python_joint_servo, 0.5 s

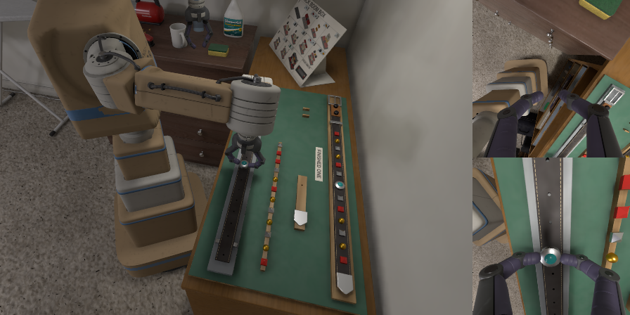R joints 98 40 -120 114 -64 -6 -164, 335 -284 44, 0 0 -100, 82 -57 0, 27, tips 0 -23 130, 0 20 131. L joints 128 35 -114 130 -69 22 3, 308 236 213, 0 0 -100, 100 1 0, 25, tips 0 21 146, 0 -20 147. Torso joints 513. Base. Camera 102 -813 757, 23 61 -76, 95 -31 4
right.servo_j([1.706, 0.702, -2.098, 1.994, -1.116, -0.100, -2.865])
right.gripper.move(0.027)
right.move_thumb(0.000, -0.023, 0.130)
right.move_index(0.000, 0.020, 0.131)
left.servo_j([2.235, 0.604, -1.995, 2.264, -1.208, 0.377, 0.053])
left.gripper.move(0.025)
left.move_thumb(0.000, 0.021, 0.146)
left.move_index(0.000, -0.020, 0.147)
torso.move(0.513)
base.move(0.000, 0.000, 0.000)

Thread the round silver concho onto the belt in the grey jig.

right.servo_j([1.702, 0.708, -2.101, 1.990, -1.113, -0.103, -2.876])
right.gripper.move(0.012)
right.move_thumb(0.000, -0.020, 0.129)
right.move_index(0.000, 0.016, 0.128)
